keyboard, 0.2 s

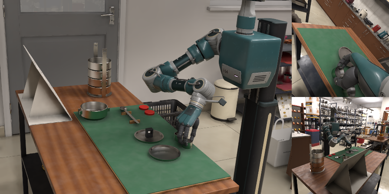R 208 696 1422, 0 100 -1, -65 -1 -76, 35, tips 15 22 124, 24 72 125, 6 73 125, -10 40 61, -21 40 55. Base. Camera 737, 2 34 94, 100 -5 0

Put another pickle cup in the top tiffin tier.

> r6 x15 ring 0 0 -2 little 0 0 -1
